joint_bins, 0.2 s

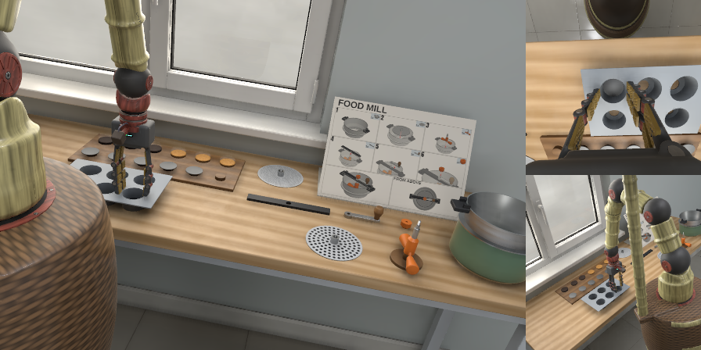R joints -23 25 42 98 0 16 -4, 461 186 60, -1 -1 -100, -47 89 0, 55. Torso joints 365. Base. Camera -222 -603 668, 76 46 -47, 57 -81 13

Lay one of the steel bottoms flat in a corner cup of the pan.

128 128 128 128 128 128 128 122 128 128 128 128
